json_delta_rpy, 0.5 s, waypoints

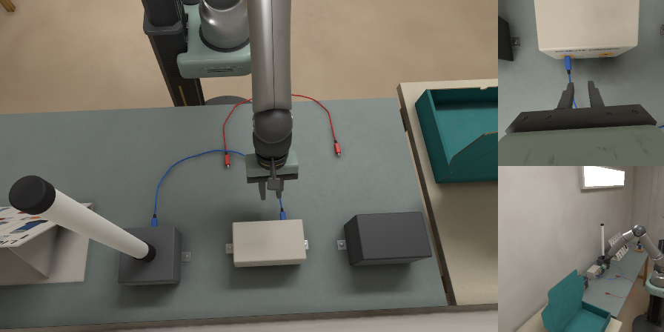R 132 -518 77, 1 -33 -94, -100 -4 0, 27. Base. Camera 70 -764 857, 2 38 -93, 100 -5 0

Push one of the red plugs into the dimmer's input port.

{"arm": {"position": {"x": -107.7, "y": 139.6, "z": -18.3}, "rotation": {"roll": 0.7, "pitch": 0.1, "yaw": 2.9}}, "base": {"forward": -0.2, "left": 0.0, "turn_left": 0.0}}
